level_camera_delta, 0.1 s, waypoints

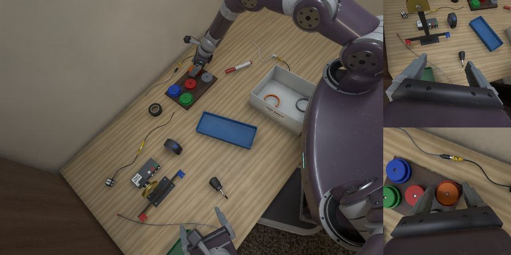R -99 801 697, -49 87 8, 16 0 99, 72. L -58 621 10, -31 73 61, 90 3 43, 94. Base. Camera 842, -12 90 42, 99 14 0

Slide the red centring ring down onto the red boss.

R500508500500500500499 L500500499500500500500 B501500500
